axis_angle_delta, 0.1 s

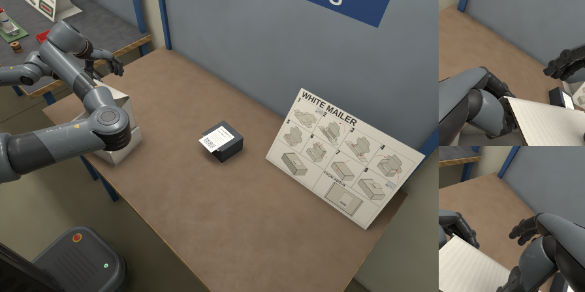R 552 0 1123, -12 -1 -99, 99 8 -12, 89, tips 16 -9 122, 28 96 125, 6 97 124, -17 97 121. L 537 53 1049, -4 -93 -35, -93 -9 35, 6, tips 15 -35 123, 24 -54 123, 6 -59 123, -14 -64 120. Base. Camera 118 -870 1811, 49 39 -78, 61 -79 0

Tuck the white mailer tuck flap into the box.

right position: -0.1 0.0 -0.1; rotation: -0.18 -0.91 0.38 0.3; gripper: 9.0; thumb: 0.1 0.0 0.0; index: 0.0 0.0 0.0; middle: 0.0 0.0 0.0; ring: 0.0 0.0 0.0
left position: 0.1 0.0 0.1; rotation: -0.18 0.86 0.48 0.8; gripper: 0.0; thumb: 1.3 -3.0 -1.4; index: 0.1 0.2 -0.1; middle: 0.0 1.0 -0.5; ring: 0.0 0.6 -0.2
base: 0.0 0.0 0.0
